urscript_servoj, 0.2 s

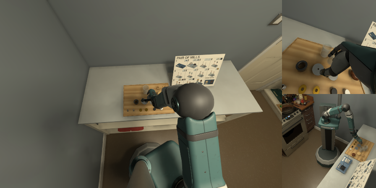R joints -73 49 114 -24 31, 193 544 112, -26 22 -94, 66 75 0, 36, tips 15 12 124, 15 82 126, 7 43 74. Torso joints 772. Base. Head 62 62. Camera -30 230 885, 22 42 -88, 88 -47 0
servoj([-1.2761, 0.8544, 1.9873, -0.4202, 0.5446])
rq_move(160)
set_thumb([0.015, 0.012, 0.124])
set_index([0.015, 0.082, 0.126])
set_middle([0.007, 0.043, 0.074])
set_torso([0.772])
set_base([0.000, 0.000, 0.0000])
set_head([1.0828, 1.0809])

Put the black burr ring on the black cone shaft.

servoj([-1.3712, 0.9049, 1.9207, -0.4040, 0.5439])
set_middle([0.007, 0.043, 0.073])
set_base([0.000, 0.000, -0.0002])
